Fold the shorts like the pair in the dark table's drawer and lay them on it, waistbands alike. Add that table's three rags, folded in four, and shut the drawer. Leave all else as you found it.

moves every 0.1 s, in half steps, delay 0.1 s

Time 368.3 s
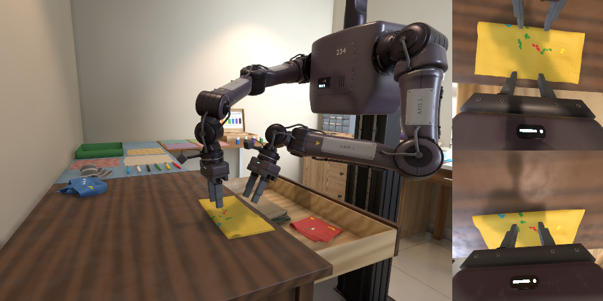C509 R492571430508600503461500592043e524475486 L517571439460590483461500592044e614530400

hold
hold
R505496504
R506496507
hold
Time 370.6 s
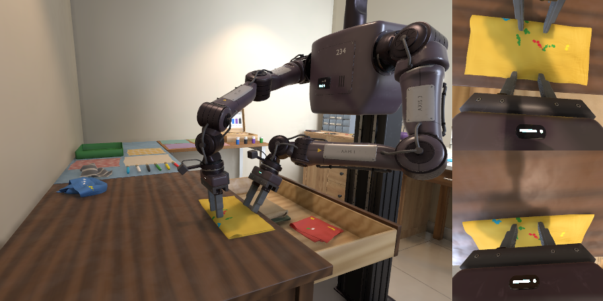C509 R492579430508600503461500592043e528480482 L517578440454587481461500592044e613527395

R504502506 L504500502
R504502506 L502502501
R504502506 L500502500
R505504504 L499504502
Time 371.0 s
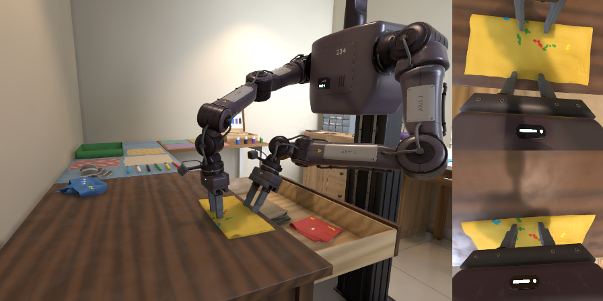C509 R492580430508600503461500592043e529481482 L517579439454587481461500592044e613527395

R504504506
R505504504
R505504504500502500490 L500504500500500500490
hold
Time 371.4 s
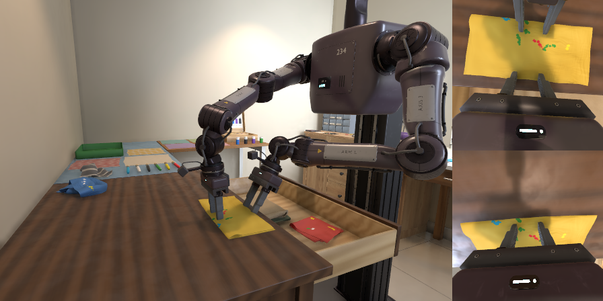C509 R492580430508600503462500592043e530482480 L517579440453586481461500592044e613527395

hold
hold
hold
hold
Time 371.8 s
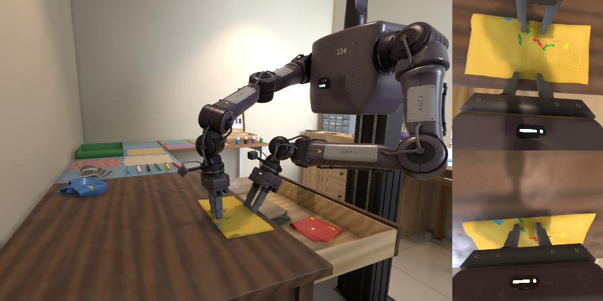C509 R492580430508600503462500592033e530482480 L517579440453586481461500592034e613527395

hold
hold
hold
hold
L500506500
hold
L502504501
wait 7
L500506500
hold
L502504501
hold
hold
hold
hold
L502506501
hold
hold
hold
hold
hold
L502504501
hold
hold
L502506501
hold
hold
hold
hold
hold
hold
L502504501
hold
hold
L502506501
hold
hold
hold
R506506507500500500490 L502506501498500499490
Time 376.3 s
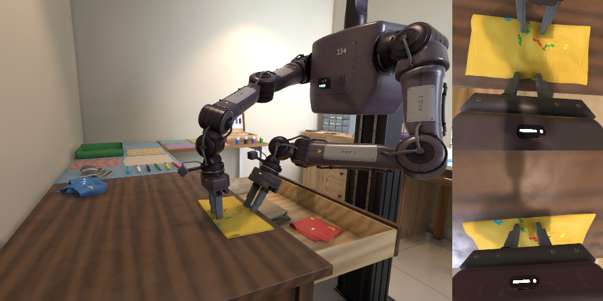C509 R492580430508600503462500592033e530482480 L517579440453586481461500592034e613527395

hold
R504504506
hold
R506504507 L503504499
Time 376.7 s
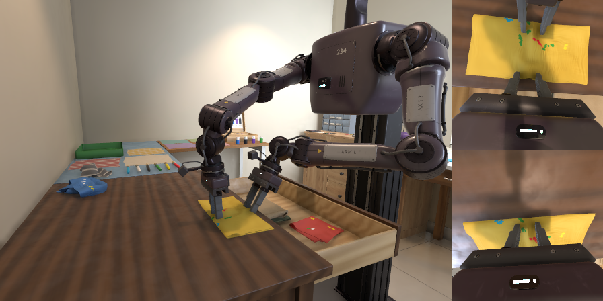C509 R492580430508600503462500592024e530482480 L517579440453586480461500592025e613527395

L503504499501500498497
L502506501501500498490
hold
L502504501498500499509
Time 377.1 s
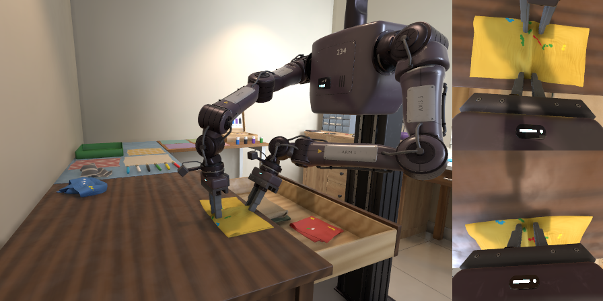C509 R492580430508600503462500592024e530481481 L517579440453586481461500592015e613528395

hold
hold
hold
hold
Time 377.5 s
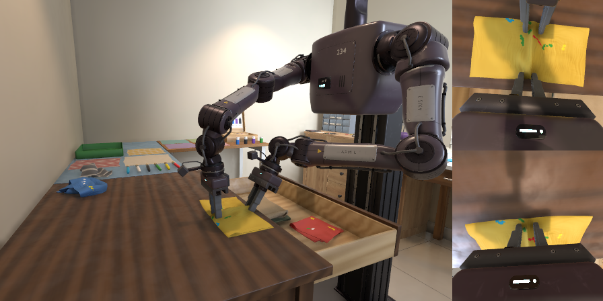C509 R492580430508600503462500592024e530481481 L517579439453586480461500592024e613527395

hold
R506502507500500500490 L502506501501500498490
R506504507
L502506501498500499500
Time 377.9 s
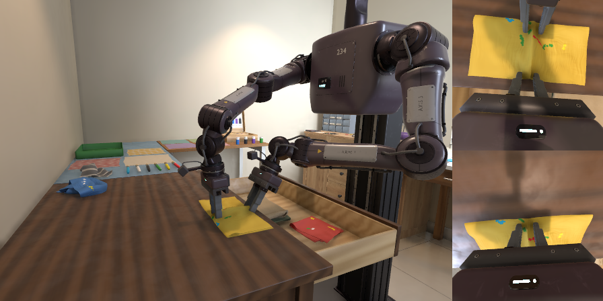C509 R492580430507600503462500592024e529481481 L517579440454586481461500592024e613528395

R506504507501500498500
hold
hold
R506504507500500500493 L502506501501500498493
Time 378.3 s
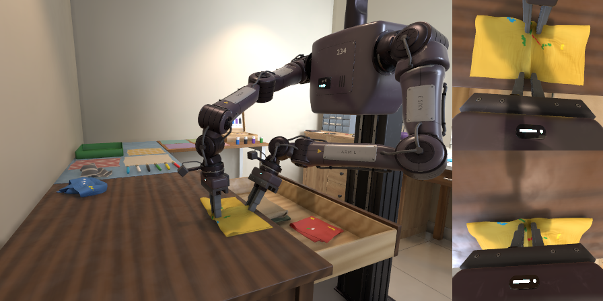C509 R492580430508600503462500592008e530482480 L517579440453586481461500592008e613527395

R506502507500500500493 L502506501501500498493
R506502507501500498495
R504504506 L503506499498500499500
R506504507500500500500
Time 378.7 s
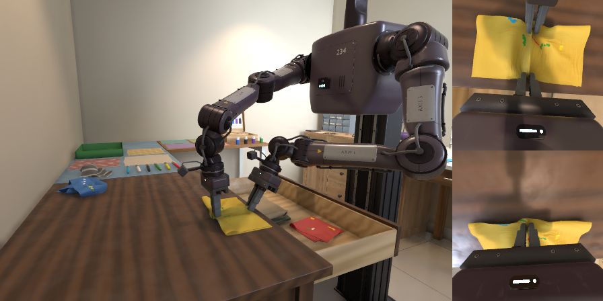C509 R492580430508600503462500592005e531482480 L517579440453586481461500592006e613527395

hold
R504502506 L502506501
hold
hold
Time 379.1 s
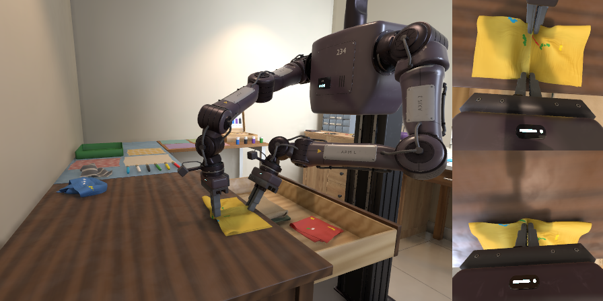C509 R492580430508600503462500592002e530482481 L517579440453586480461500592006e613527395

hold
R506504507
hold
hold
R506502507
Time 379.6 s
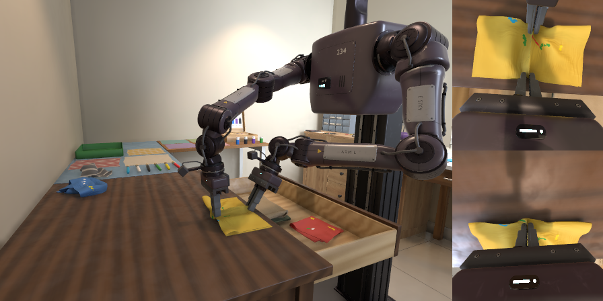C509 R492580430508600503462500592002e529482481 L517579440453586480461500592006e613527395

hold
hold
R504504506
hold
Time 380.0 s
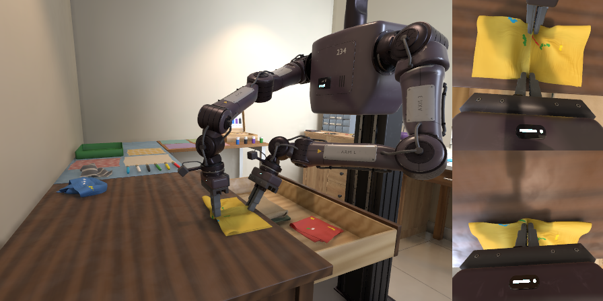C509 R492580430508600503461500592002e530482481 L517579440453586480461500592006e613527395

hold
hold
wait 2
R506502507
hold
